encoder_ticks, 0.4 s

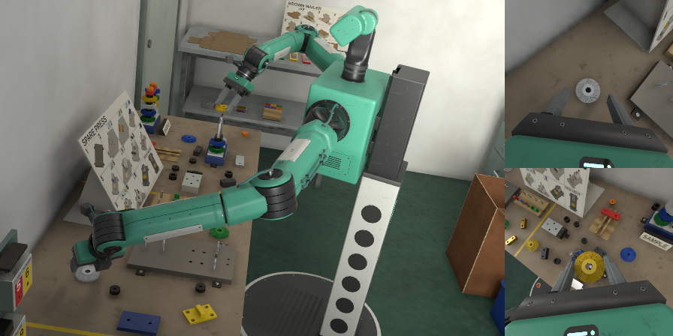R joints 100 47 -96 129 -98 55 28, 491 -62 999, 29 50 -82, 86 -51 -1, 57. L joints 108 93 -125 61 -46 65 -82, 461 785 854, 45 -35 -82, -61 -79 0, 73. Torso joints 578. Base. Camera -196 1773 1771, 25 -85 -46, -92 -35 15
3190,2584,960,3515,929,2673,2361,57,3274,3101,620,2747,1526,2789,1111,73,578,0,0,2048

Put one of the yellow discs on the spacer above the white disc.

3168,2584,949,3515,899,2662,2365,47,3253,3070,599,2712,1577,2806,1044,73,578,0,0,2048
